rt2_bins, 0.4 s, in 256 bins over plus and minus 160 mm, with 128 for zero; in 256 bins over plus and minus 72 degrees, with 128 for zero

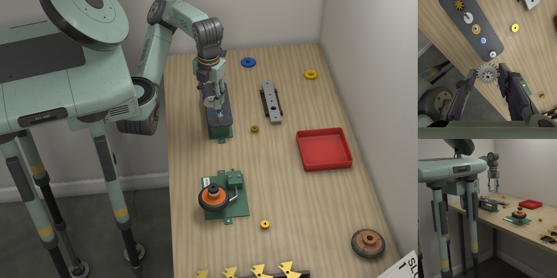R 451 -46 189, 0 0 -100, 67 -74 0, 45. Base. Camera 122 -1267 1337, 17 67 -72, 96 -29 -4

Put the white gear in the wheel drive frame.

0 158 194 130 128 128 163 179 128 128 128
